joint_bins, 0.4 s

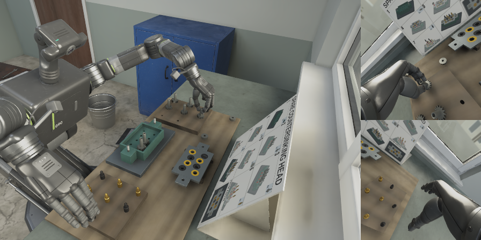R joints 143 63 -89 95 -91 90 -148, 550 -353 166, 0 0 -100, 100 -1 0, 96, tips 15 -12 123, 21 106 124, 4 106 125, -13 107 122, -28 104 102. L joints 136 48 -100 92 84 -73 43, 633 245 78, 0 0 -100, -100 3 0, 5, tips 15 -36 124, 24 -56 126, 6 -55 125, -10 -40 63, -22 -39 56. Torso joints 106. Base. Camera 875 -550 633, -31 74 -60, 91 42 5

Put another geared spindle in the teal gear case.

128 128 128 128 128 128 128 255 128 128 128 128 128 128 128 128 128 128 128 128 128 128 128 148 115 132 108 146 110 118 0 128 128 128 128 128 128 128 128 128 128 127 127 128 128 128 128 128 128 128
